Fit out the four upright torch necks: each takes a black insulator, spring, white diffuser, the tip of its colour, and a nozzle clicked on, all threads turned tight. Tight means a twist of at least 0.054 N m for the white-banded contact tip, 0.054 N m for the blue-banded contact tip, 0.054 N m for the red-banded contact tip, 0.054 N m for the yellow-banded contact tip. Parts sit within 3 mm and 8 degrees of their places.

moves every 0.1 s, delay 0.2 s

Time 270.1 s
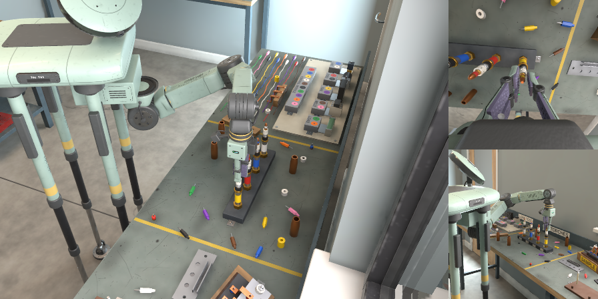C540 R511709472500600501489501401009e508669559

hold
hold
R500500499500518500500
R500500500500535500500
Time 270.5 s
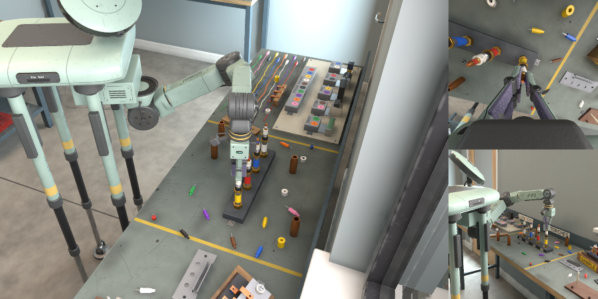C540 R511709472500600500495500400006e507669560

R500500500500542500500e505511497
R500500500500540500500
R501500500500525500500
hold
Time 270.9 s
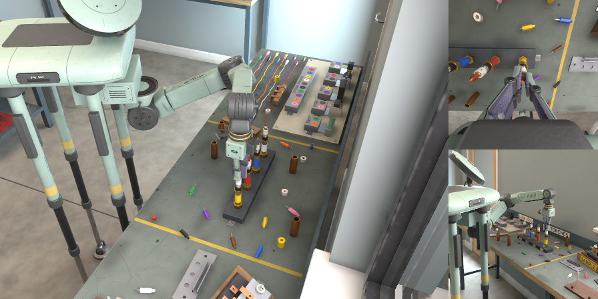C540 R511709472500600500451500413006e509673559

hold
hold
R501499500500522500510
R500499500500545500500
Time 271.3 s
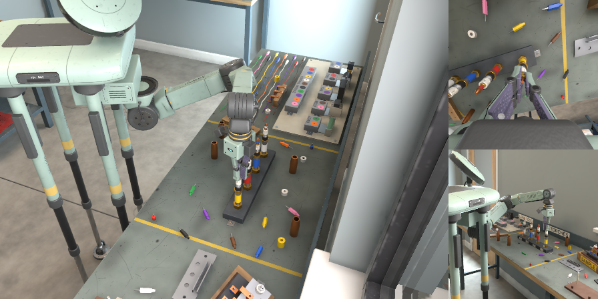C540 R511709472500600500438499422005e510674558

R501500500500554499500
R502500500500550499500
R502500499500532500500
R501500499
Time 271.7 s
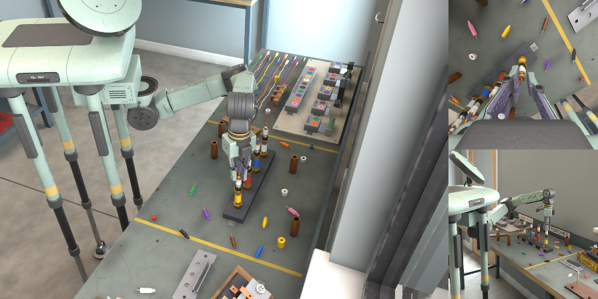C540 R511709472500600500404500471014e512681557

R500500499500502499500
hold
R500498499500500500528
R501485499500499500500
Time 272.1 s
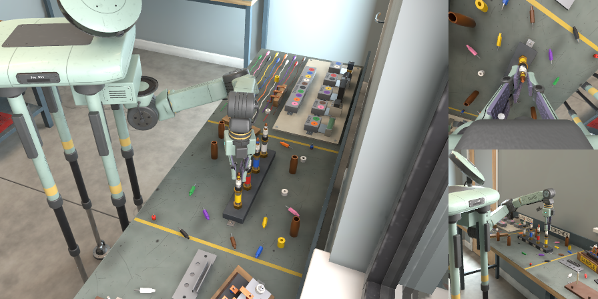C540 R511709472500600500400500490015e512681556

R502470498500496500500
R509464495500489500500
R518468490500481500500
R529493484500475500500
